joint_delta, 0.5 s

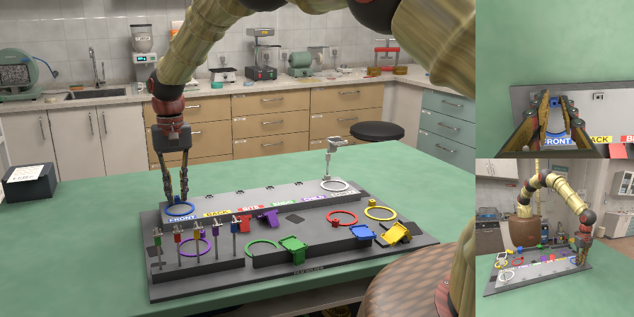R joints -8 56 17 52 0 55 20, 803 110 57, -1 0 -100, -21 -98 0, 21. Torso joints 357. Base. Camera -114 394 483, 84 -42 -34, -46 -89 -3

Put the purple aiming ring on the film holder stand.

R498459512534499495532509 B500500500
